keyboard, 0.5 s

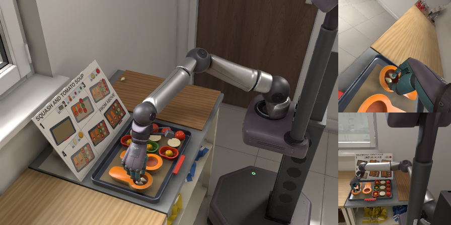R -90 1025 901, 6 99 13, -36 14 -92, 9, tips 15 29 125, 15 63 126, 6 44 72, -10 40 64, -22 40 58. Base. Camera 1080, 1 63 78, 100 -1 0

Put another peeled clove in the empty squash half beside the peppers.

> a9 r30 w61 e17 x1 index 0 -1 0 middle 0 0 1 ring 0 0 2 little 0 0 1
